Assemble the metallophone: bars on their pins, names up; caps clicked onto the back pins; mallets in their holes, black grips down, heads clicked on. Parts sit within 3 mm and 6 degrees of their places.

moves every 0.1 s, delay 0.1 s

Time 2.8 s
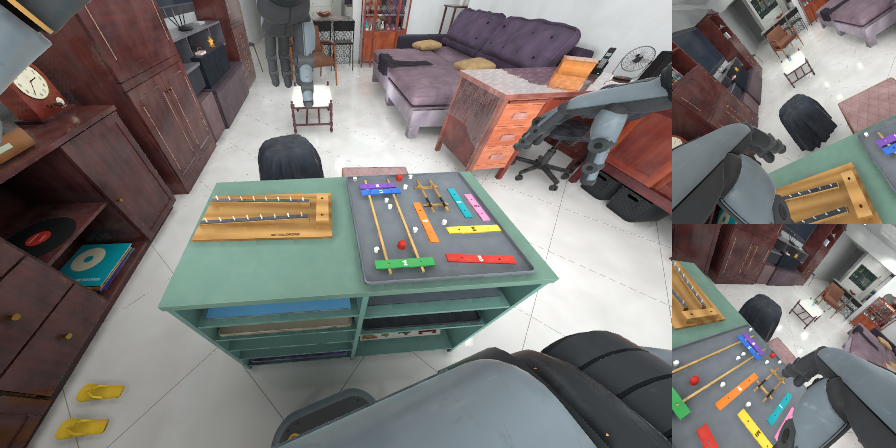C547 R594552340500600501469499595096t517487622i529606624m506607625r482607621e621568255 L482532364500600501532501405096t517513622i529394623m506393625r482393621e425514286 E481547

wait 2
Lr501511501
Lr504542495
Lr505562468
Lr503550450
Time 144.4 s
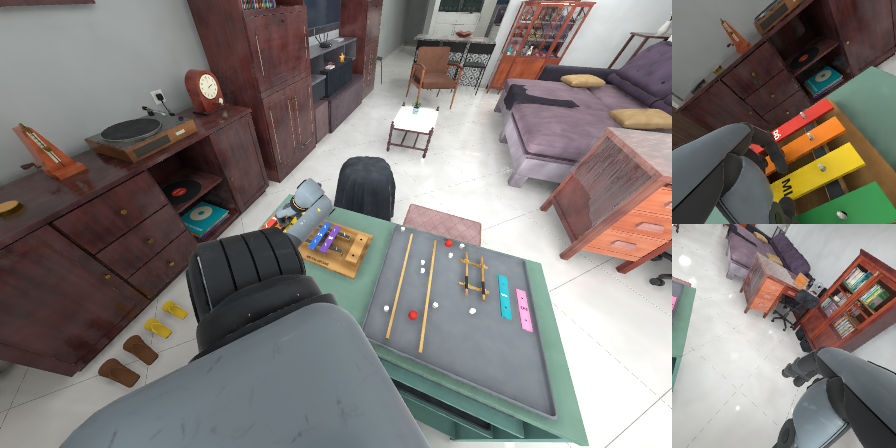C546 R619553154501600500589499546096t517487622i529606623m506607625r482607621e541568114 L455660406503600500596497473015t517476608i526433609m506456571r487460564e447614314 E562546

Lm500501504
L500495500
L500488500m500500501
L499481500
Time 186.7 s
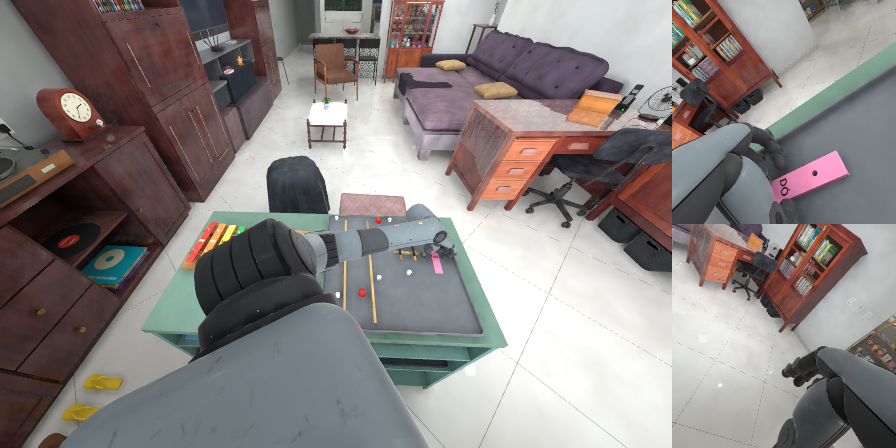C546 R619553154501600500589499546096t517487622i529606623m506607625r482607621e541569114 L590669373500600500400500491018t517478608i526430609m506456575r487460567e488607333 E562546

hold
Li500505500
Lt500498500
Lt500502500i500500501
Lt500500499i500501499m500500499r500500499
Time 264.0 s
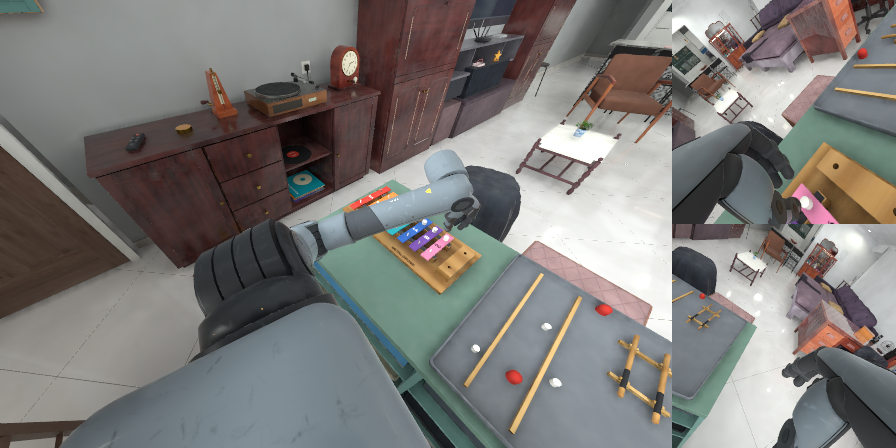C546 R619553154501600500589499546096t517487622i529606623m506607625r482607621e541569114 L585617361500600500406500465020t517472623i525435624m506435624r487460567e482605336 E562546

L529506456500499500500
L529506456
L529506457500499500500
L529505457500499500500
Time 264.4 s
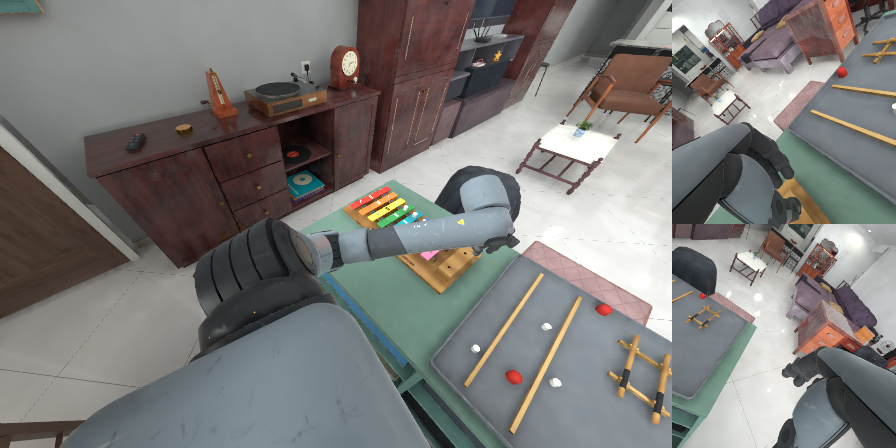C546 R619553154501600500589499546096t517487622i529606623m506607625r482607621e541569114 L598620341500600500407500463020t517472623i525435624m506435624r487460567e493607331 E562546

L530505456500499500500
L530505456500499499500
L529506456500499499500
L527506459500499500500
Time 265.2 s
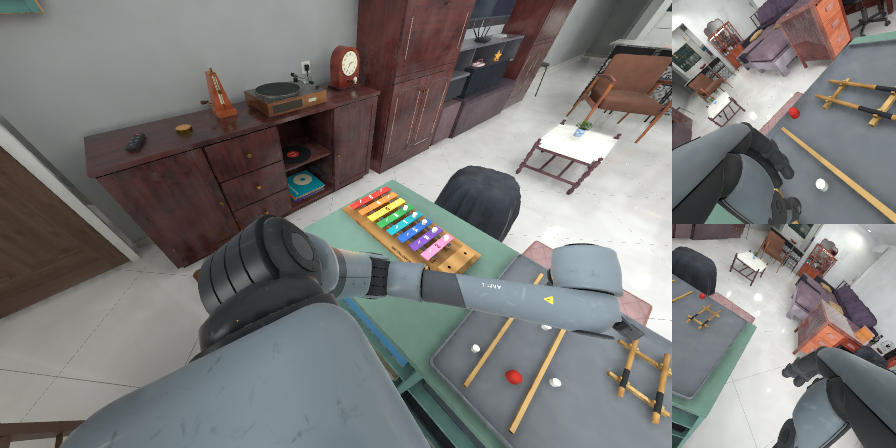C546 R619553154501600500589499546096t517487622i529606623m506607625r482607621e540569114 L623627304499600500408500460020t517472623i525435624m506435624r487460567e517607315 E562546

L502511497
L500506499
hold
L499501500500499500500
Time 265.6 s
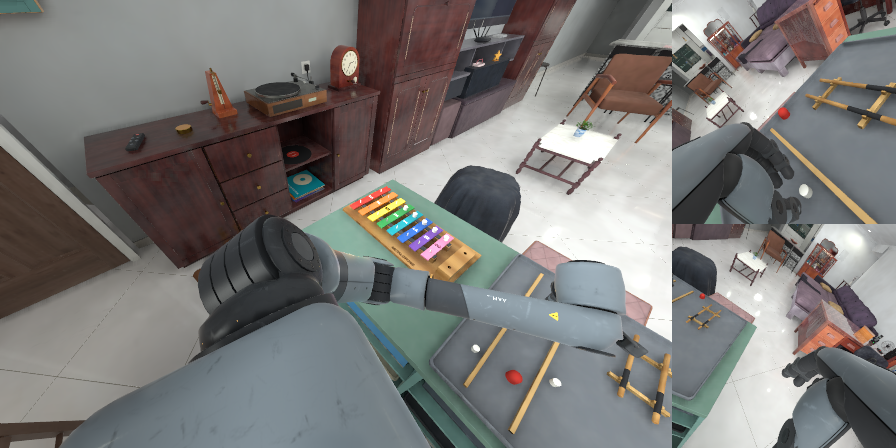C546 R619553154501600500589499546096t517487622i529606623m506607625r482607621e541569114 L624631302500600500408500460020t517472623i525435624m506435624r487460567e517608314 E562546

hold
hold
L502504499
L504510498e501499501
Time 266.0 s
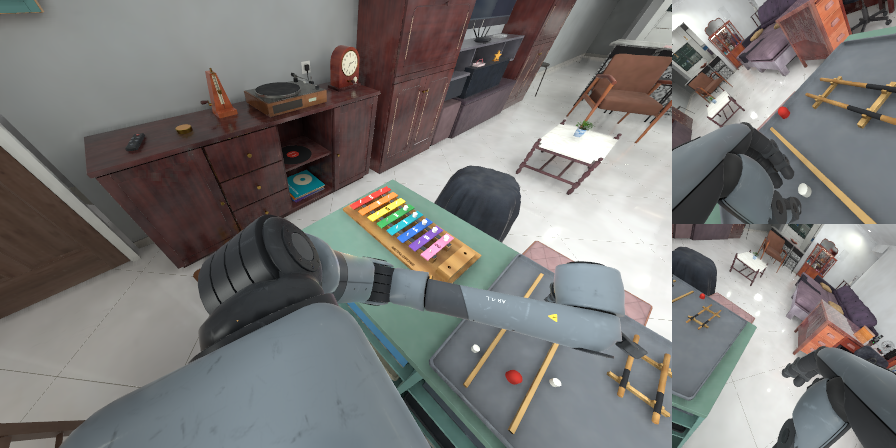C546 R619553154501600500589499546096t517487622i529606623m506607625r482607621e541569114 L624631302500600500409500460020t517472623i525435624m506435624r487460567e517608313 E562546

L505514497
L503515498
L501512499
L500509500
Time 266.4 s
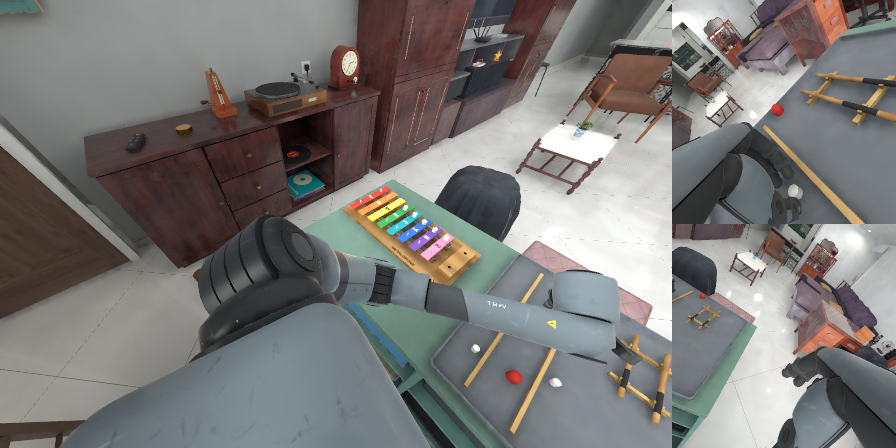C546 R619553154501600500589499546096t517487622i529606623m506607625r482607621e541568114 L625637301499600500408500460020t517472623i525435624m506435624r487460567e517608313 E562546

L500506500
L500504500
L500503500
Lt500498500m500501500
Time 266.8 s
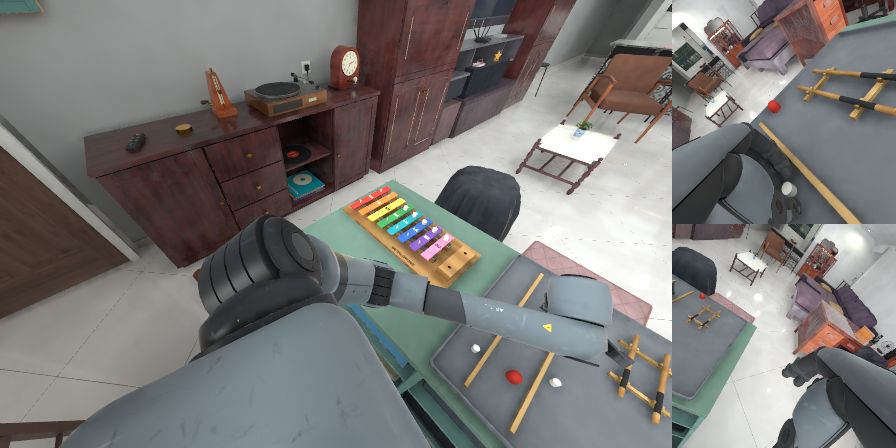C546 R619553154501600500589499546096t517487622i529606623m506607625r482607621e541569114 L626639301500600500408500460020t517472623i525435624m506435624r487460567e517609313 E562546

Lt500494499i500502500m500503499r500500498
Lt501491498i500504499m500504499r500500497
Lt501490498m500504499r500500497
L499501500i500504499r500500497
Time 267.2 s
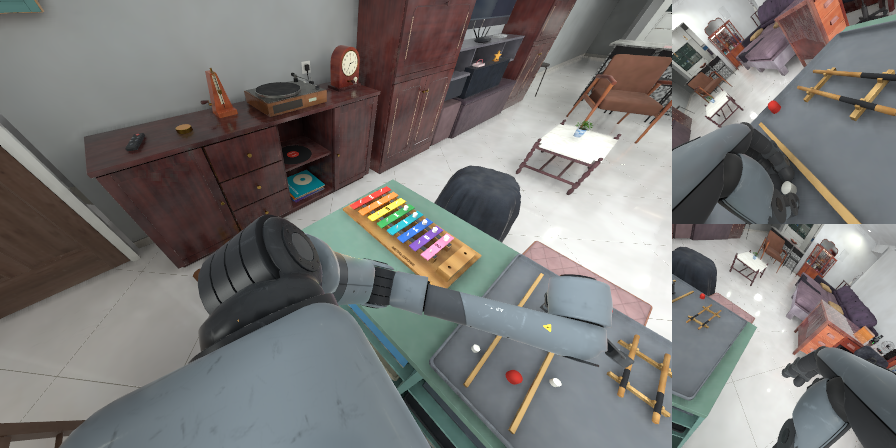C546 R619553154501600500589499546096t517487622i529606623m506607625r482607621e541569114 L626639301500600500409500460011t518465622i525436624m506438623r487460564e517609313 E562546

L499499500r500500497
L499499500i500504500m500502500r500500497
Lm500501500r500500497
Lt500501501i500502500m500500501
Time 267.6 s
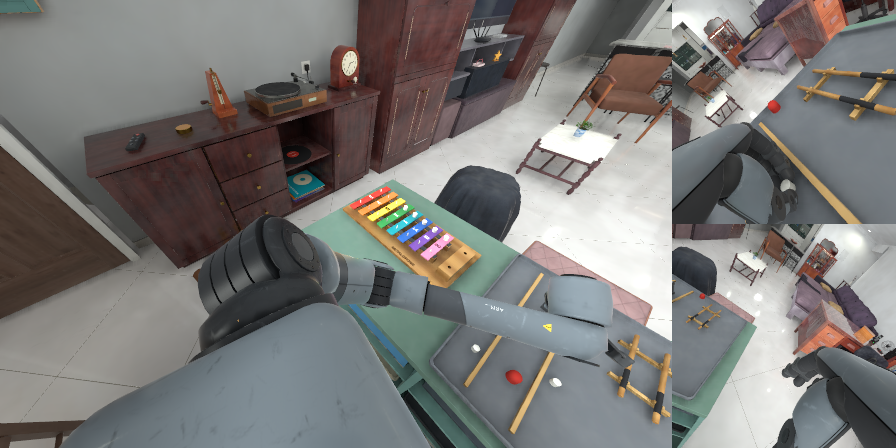C546 R619553154501600500589499546096t517487622i529606623m506607625r482607621e541568114 L625639301500600500408500460007t518463622i525438624m506441623r487460560e517609313 E562546

Lr500499499
Lr500498500
L500499500t500498500m500501500
L500495500t500497499r500500501
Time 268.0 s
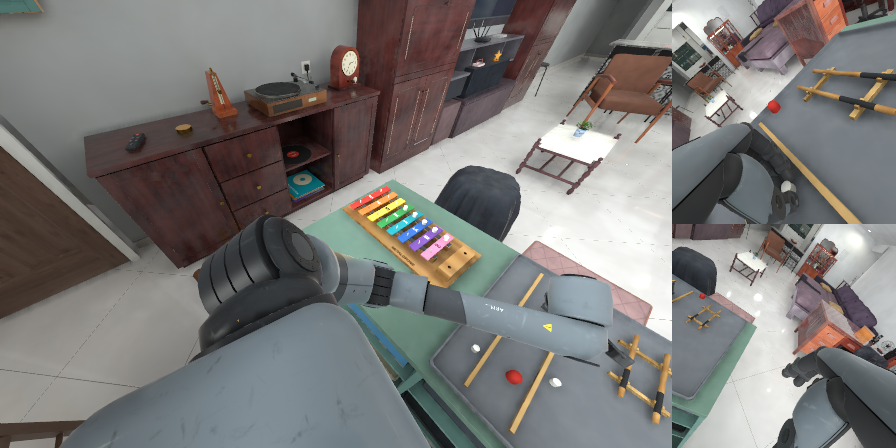C546 R619553154501600500589499546096t517487622i529606623m506607625r482607621e541568114 L625639301500600500408500460009t517465623i525439624m506440624r487458559e517609313 E562546

L500491500i500502500
L499486501m500501500
L498482504
L493478511
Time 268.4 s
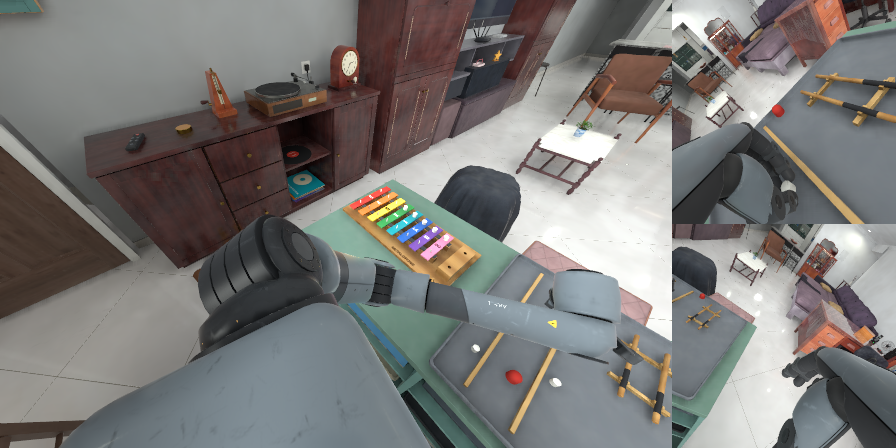C546 R619553154501600500589499546096t517487622i529606623m506607625r482607621e541568114 L625634302500600500408500460008t517464622i525439625m506441624r487459560e517608313 E562546

L486477519t501496499i500503499
L479482530t501495499m500502499r500499499
L474488538500499500500r500499498
L471493542i500504499r500499498
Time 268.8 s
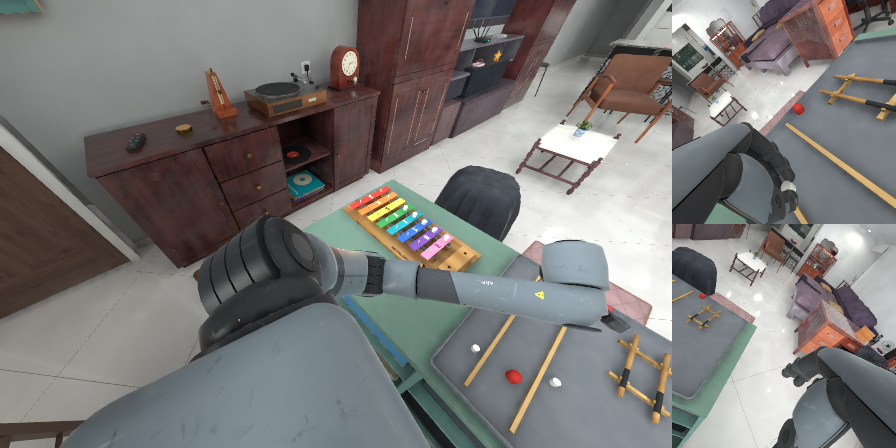C546 R619553154501600500589499546096t517487622i529606623m506607625r482607621e541568114 L617625314500600500409500459007t517463622i525439625m506442624r487458559e511608320 E562546

L470497544500499500500e470501520
L470499544500499500500r500500499e469499519
L470498544500499500500e470499516
L470498544500498501500e471499514
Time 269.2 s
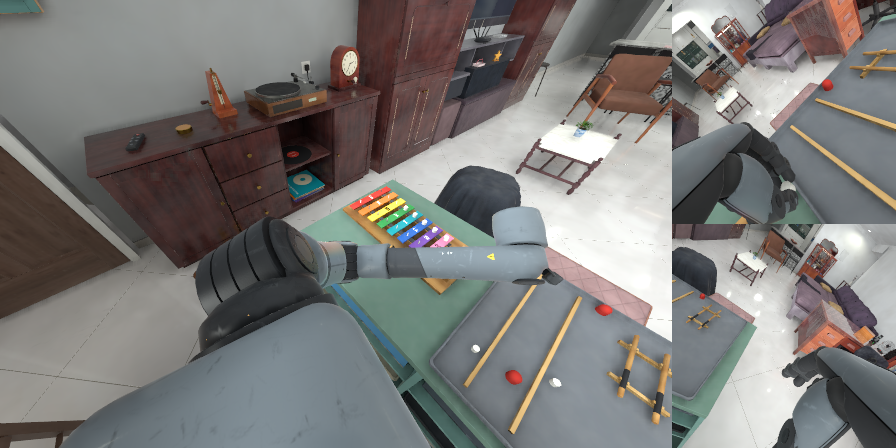C546 R619553154501600500589499546096t517487622i529606623m506607625r482607621e541569114 L605624331500600500409500458006t517463623i525440624m506442624r487458558e501609326 E562546

L470498543e472497513
L470498543500499500500t501494498
L470498544
L470498544500499500500i500504499m500502499r500499499
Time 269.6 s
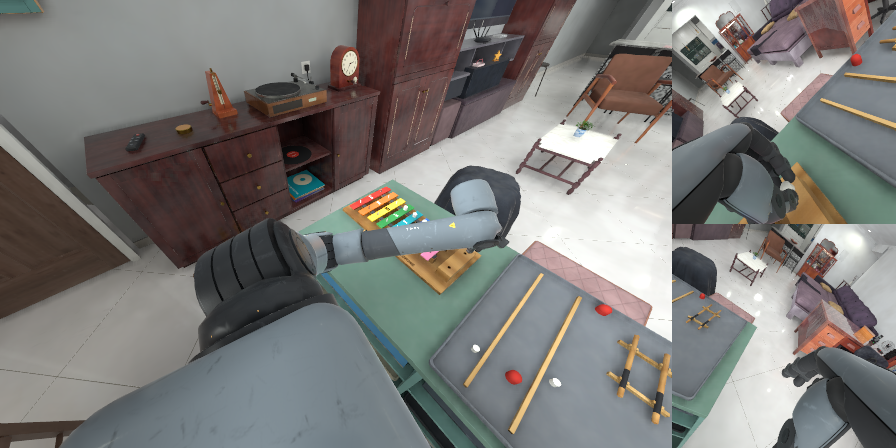C546 R619553154501600500589499546096t517487622i529606623m506607625r482607621e541569114 L591623353500600500410500456005t518463622i525440624m506441624r487458557e485607333 E562546

L469498544t500493498m500504499
L469498544500498500500
L470498544
L470498544i500504499
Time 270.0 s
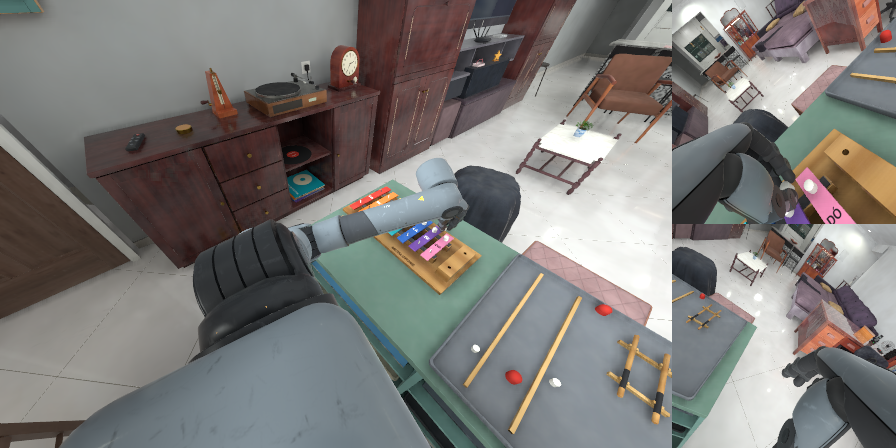C546 R619553154501600500589499546096t517487622i529606623m506607625r482607621e541569114 L579622370500600500411500455005t518462622i525440624m506441624r486457556e476605336 E562546

L470498544500499500500
L470498544
L470498543500499500500
L471498541500498501500
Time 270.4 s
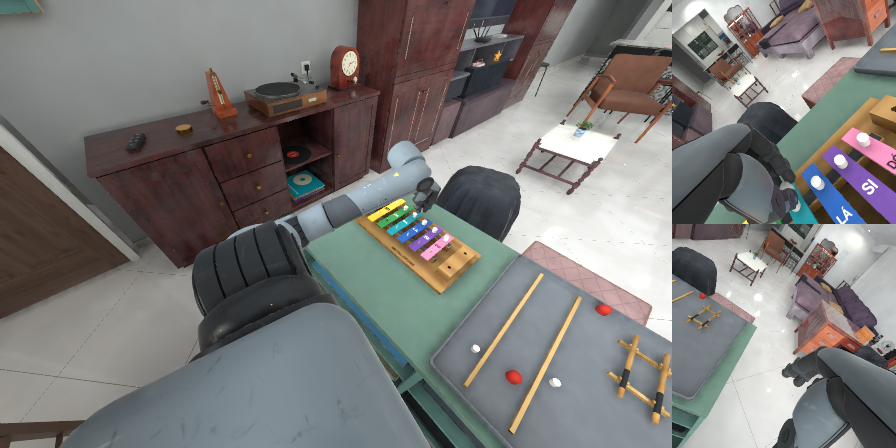C546 R619553154501600500589499546096t517487622i529606623m506607625r482607621e541569114 L564621391501600500411500454005t518462622i525441624m506441625r486457556e468600339 E562546

L473499538
L478502532
L483506524
L490510514
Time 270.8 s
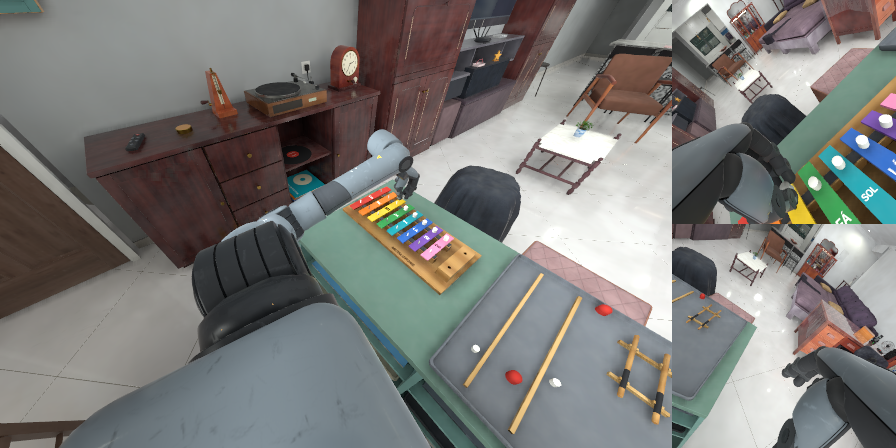C546 R619553154501600500589499546096t517487622i529606623m506607625r482607621e541569114 L555622405500600500412499453005t518462622i525441624m506441625r486457556e466597341 E562546

L496510506
L499506501
hold
hold
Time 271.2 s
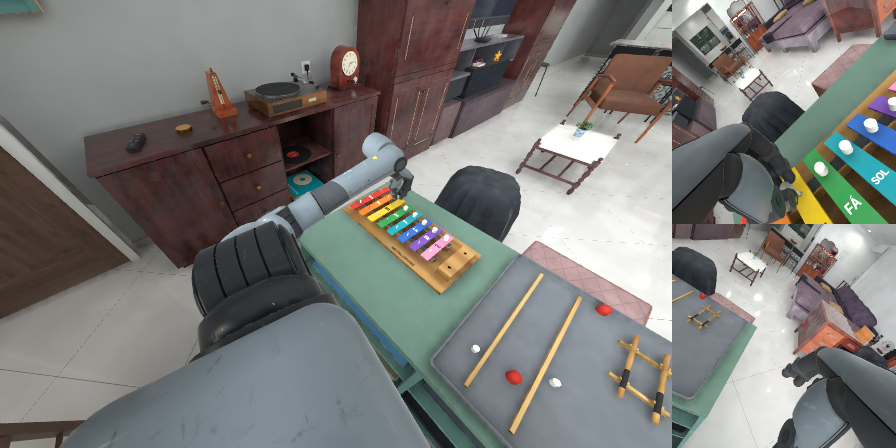C546 R619553154501600500589499546096t517487622i529606623m506607625r482607621e541569114 L553625407499600500412499452005t518462622i525441624m506441625r486457556e465597341 E562546

L502503498500499499500
L503506497
L502507498500500500500
L500506499
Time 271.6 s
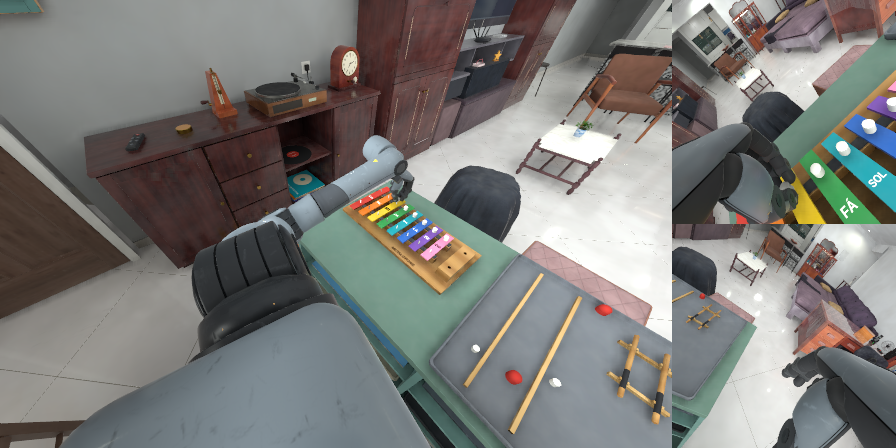C546 R619553154501600500589499546096t517487622i529606623m506607625r482607621e541569114 L554627406500600500412500452005t518462622i525441624m506441625r486457556e465598341 E562546

L499505500
L499506500
hold
hold
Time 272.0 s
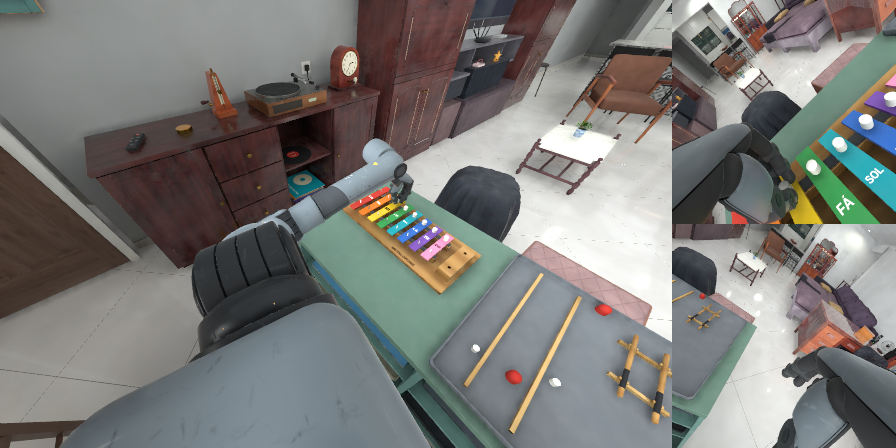C546 R619553154501600500589499546096t517487622i529606623m506607625r482607621e541569114 L554629406500600500412500452005t518462622i525441624m506441625r486457556e465599340 E562546

hold
hold
L501500500t500494498i500503499m500503499
Lt500498500i500501500m500501500
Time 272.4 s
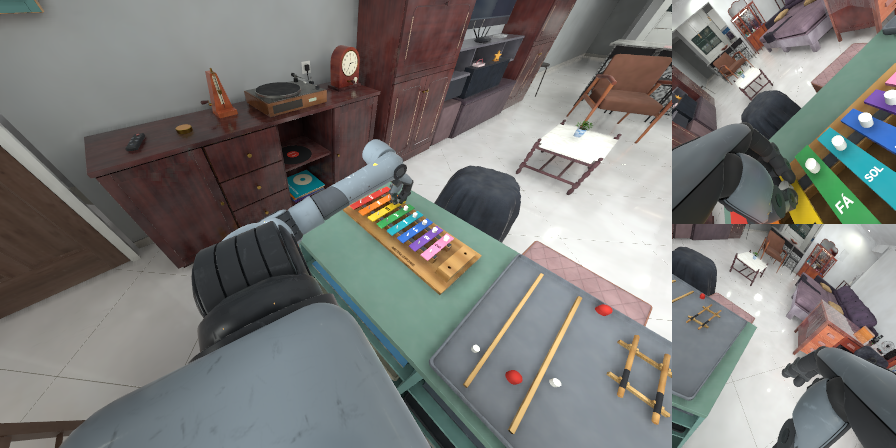C546 R619553154501600500589499546096t517487622i529606623m506607625r482607621e541569114 L554629406500600500412500452005t518462622i525441624m506441624r486457556e465599340 E562546

Lt500501500i500499500m500499500
Lt500501500i500498500m500499500
Lt500501500i500498500m500498500
Lt500502500i500497500m500497500
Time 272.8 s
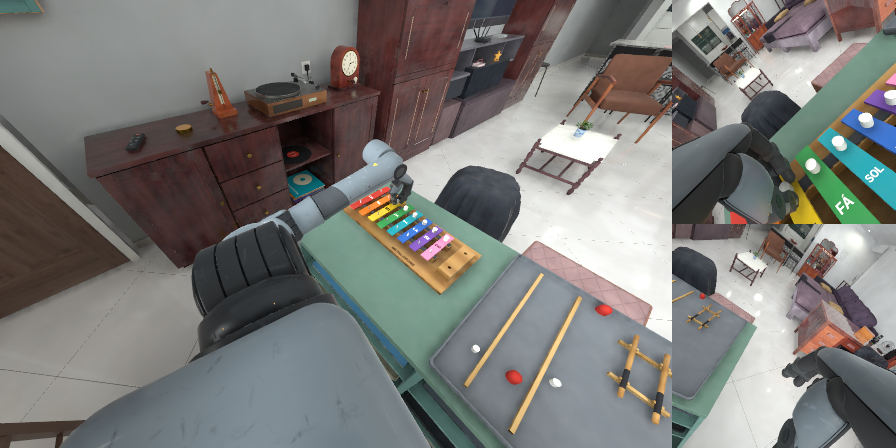C546 R619553154501600500589499546096t517487622i529606623m506607625r482607621e541569114 L554629406500600500412500452009t517465623i525440624m506440625r486457556e465599340 E562546

Lt500503500i500496500m500496500
hold
Lt500503500m500498500r500502504
Lt500503500r500503506
